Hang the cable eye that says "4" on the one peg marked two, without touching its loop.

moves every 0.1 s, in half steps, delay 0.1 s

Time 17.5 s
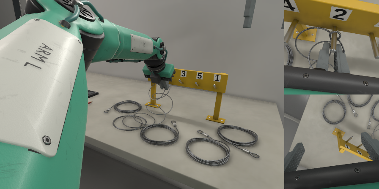C518 R587495384500600500401500486110e639462309 L525556433532577555586500449010e472502317

hold
hold
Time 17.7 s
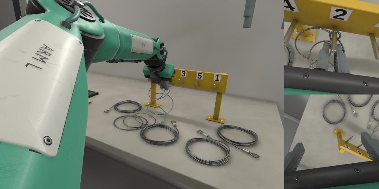C518 R587495384500600500401500486110e639462309 L525556433532577555586501449010e471502317

hold
L499498498500500500514
hold
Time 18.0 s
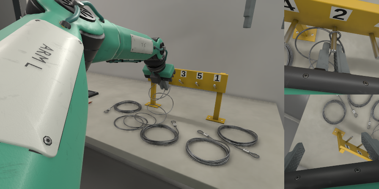C518 R587495384500600500401500486110e639462309 L525556433532577555586501449016e472502317

L501498497
hold
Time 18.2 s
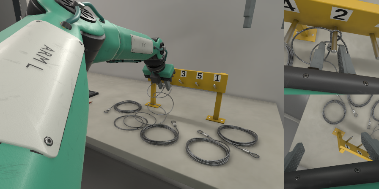C518 R587495384500600500401500486110e639462309 L525556433532577555586501449024e472503317

L499494494500500500505
L493486485
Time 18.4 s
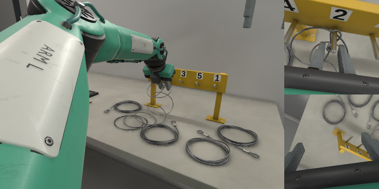C518 R587495384500600500401500486110e639462309 L525556433532577555586500449029e472502317

L485476474502498499505
L476460461
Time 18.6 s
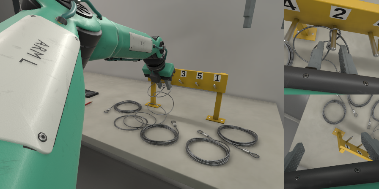C518 R587496384500600500401500486110e639462309 L523554431532577555586501449034e468499315

L470446450500500500510
L465434442
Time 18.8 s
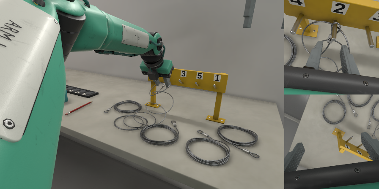C518 R587495384500600500401500486110e639462309 L520548426532577556586501449044e463493311

L468432442500502500506
L475442454
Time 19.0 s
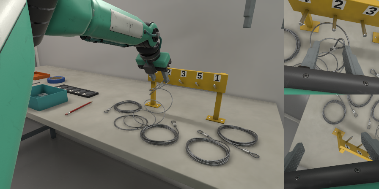C518 R587495384500600500401500486110e639462309 L517541420532576556586501449050e457487306

L481460469497500499500
L492480486
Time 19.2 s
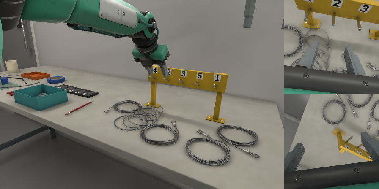C518 R586495384500600500401500486110e639462309 L515536416532577555586500449050e454484303

hold
L501498497
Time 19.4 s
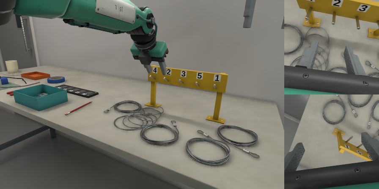C518 R586495384500600500401500486110e639462310 L515536416533577555586500449050e454484303

hold
L497500499502504503495
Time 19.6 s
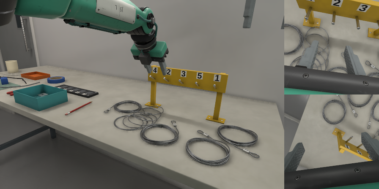C518 R586496384500600500401500486110e639462309 L515535416533577555586500449050e454484303

L495512503507516512500
L491524508512528521494
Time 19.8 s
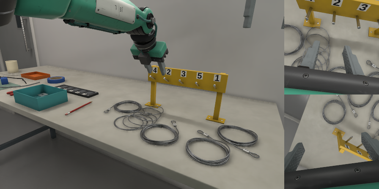C518 R586495384500600500401500486110e639462309 L514537416532577555583505445045e454485303

L486532508514542531500
L484534508515552540494e505534520
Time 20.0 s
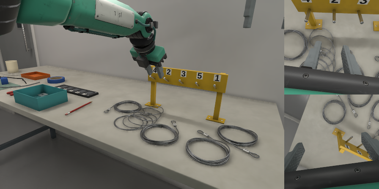C518 R587495384500600500401500486110e639462309 L513539417532577555576513437039e453486304

L483532506514556543500
L484528505512556544496
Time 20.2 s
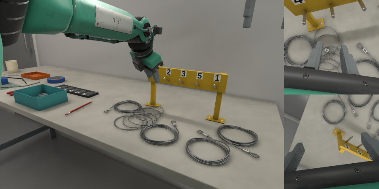C518 R586495384501600500401500486110e639462309 L511543418530580552558528424033e453490306

L485528502510556543500
L486526504509558541495
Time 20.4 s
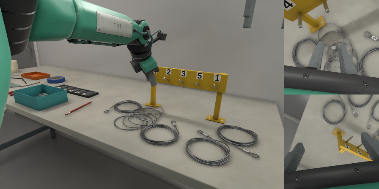C518 R587495384500600500401500486110e639462309 L509547419527583548530541414029e454494308

L485528502508560540500
L488528503507560538495
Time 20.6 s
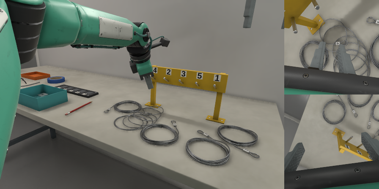C518 R587495384500600500401500486110e639462309 L508550420525586545503545411024e455497310

L488528503507560538500
L489530504506562536500
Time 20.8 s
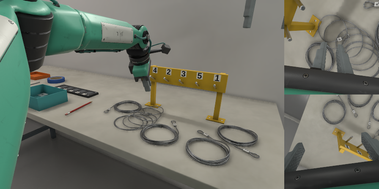C518 R586495384500600500401500486110e639462309 L506554420522588541476546414019e457500312

L489534504503562536500
L490540506503564536500
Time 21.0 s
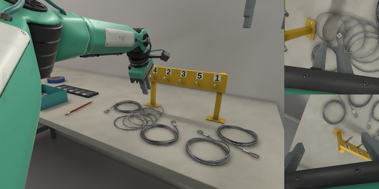C518 R586495384500600500401500486110e639462309 L505558421519591537451542423019e460504314

L492544510502564534500e548540525
L497552514501560529500e555544525
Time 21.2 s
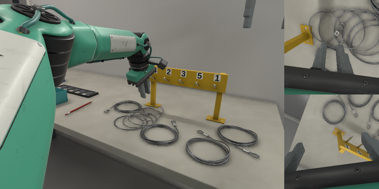C518 R586495384501600500401500486110e639462309 L504563422516593533429534438019e464507316

L502556515499546522500
L503554517499532514500
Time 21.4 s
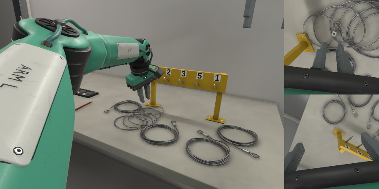C518 R587495384500600500401500486110e639462309 L504569424514595529416527453019e469512319

L507546515
L505530509
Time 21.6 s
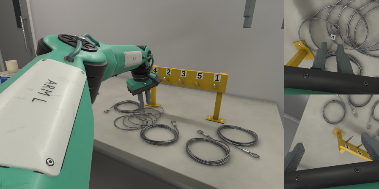C518 R587496384500600500401500486110e639462309 L505575427513595528412525459019e474517320

L501514502501500502500
hold
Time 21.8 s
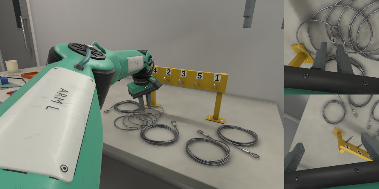C518 R587495384500600500401500486110e639462309 L505577427513595528412524459019e475518321

hold
hold
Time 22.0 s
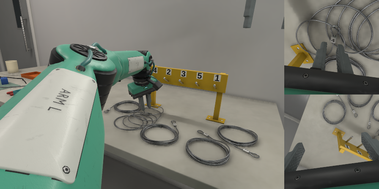C518 R587495384500600500401500486110e639462309 L505577427513595529412524459019e475518321

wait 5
L500504496
L502508496
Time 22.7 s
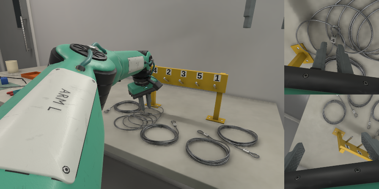C518 R587495384500600500401500486110e639462309 L505577427513595529412524459019e475518321

L502510496502498499500
L501508497
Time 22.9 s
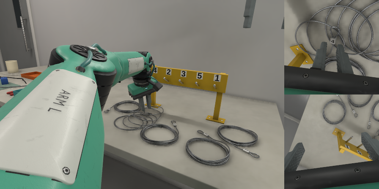C518 R587495384500600500401500486110e639462309 L505578427513595529412524459019e475519321

L498508497500500500500
L501510497
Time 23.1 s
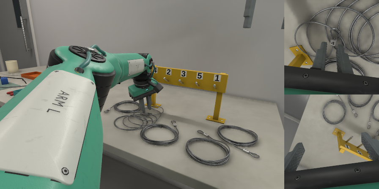C518 R587495384500600500401500486110e639462309 L505579427513595529413525458019e475520321

L501510497
L501508497
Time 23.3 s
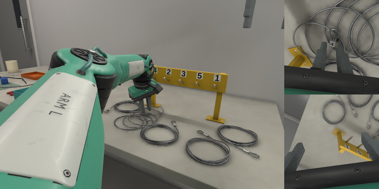C518 R587495384500600500401500486110e639462309 L506581428513595529412524458019e476521321

L501506497
hold
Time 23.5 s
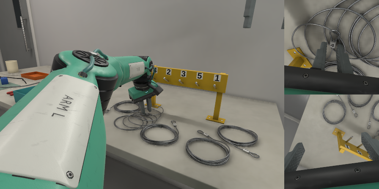C518 R587495384500600500401500486110e639462309 L506582428513595529412524458019e476521321

L500500496
L500500496500500500481
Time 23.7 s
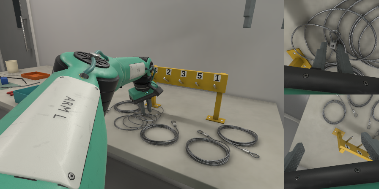C518 R587495384500600500401500486110e639462309 L506582428513595529412524458019e476521321

hold
hold
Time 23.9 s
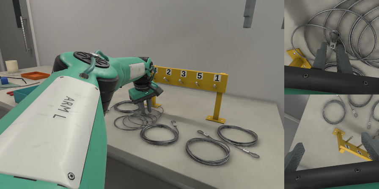C518 R587495384500600500401500486110e639462309 L506582428513595529412524458010e476521321

hold
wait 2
L500472496
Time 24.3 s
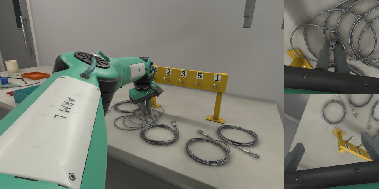C518 R587495384500600500401500486110e639462309 L506582428513595529412524458010e476521321

L502448492501496497500
L504432488500484493500
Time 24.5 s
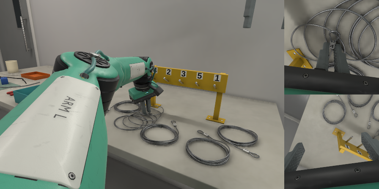C518 R587496384500600500401500486110e639462309 L506579428513595529413524458010e476518321

L506434487498468485500
L507446489497454479500
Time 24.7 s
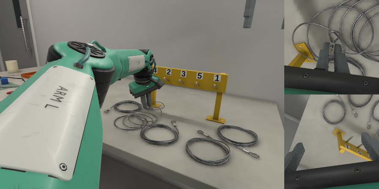C518 R587495384500600500401500486110e639462309 L507572427514594530417527451010e473514320

L505462492494448475500
L505472492493446474500
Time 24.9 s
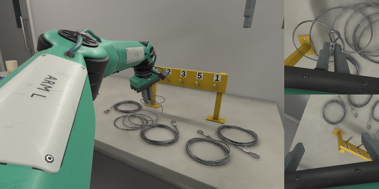C518 R587495384500600500401500486110e639462309 L507567426516594531431533436010e471511319

L507476491492446472500
L505476490492444472500e487484494
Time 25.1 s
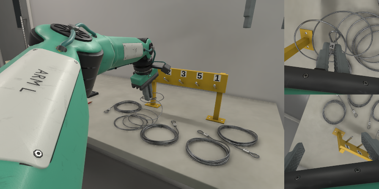C518 R587496384500600500401500486110e639462309 L508564426519593532449537422010e469510318

L507478491492446472500e490484495
L508480490490446471500
